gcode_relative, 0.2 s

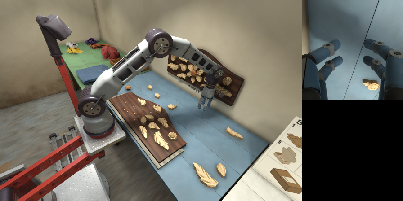R 924 -246 76, -1 1 -100, -96 -27 0, 42, tips 19 -29 146, 18 29 147, -18 29 146, -18 -29 146. Base. Camera 204 -633 669, 47 64 -60, 81 -58 1

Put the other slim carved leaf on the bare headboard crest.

G91 G1 X0.0 Y0.0 Z0.0 A0.0 B0.0 C0.0 S41.8
M100 (base) -0.5 -58.5 0.1
